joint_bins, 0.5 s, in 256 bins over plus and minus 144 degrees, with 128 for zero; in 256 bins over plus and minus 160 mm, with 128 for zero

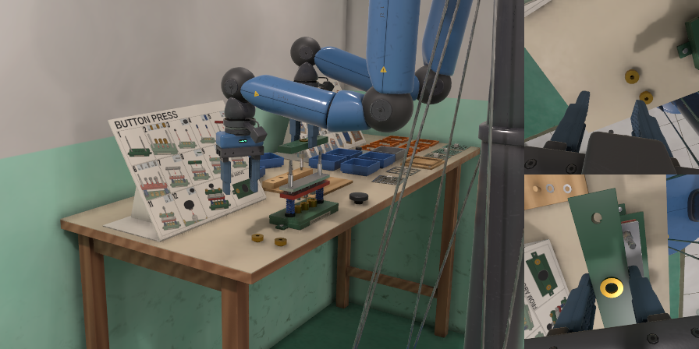R joints -32 3 108 0 -111 -57, 390 -25 186, 0 0 -100, -100 3 0, 40. L joints 8 -7 109 0 -102 -47, 388 259 132, 0 0 -100, -62 -78 1, 52. Torso joints 829. Base. Camera -395 1359 502, 53 -81 -25, -83 -55 0

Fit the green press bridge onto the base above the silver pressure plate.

124 128 128 128 128 132 78 128 128 128 128 128 128 140 128 128 128 128
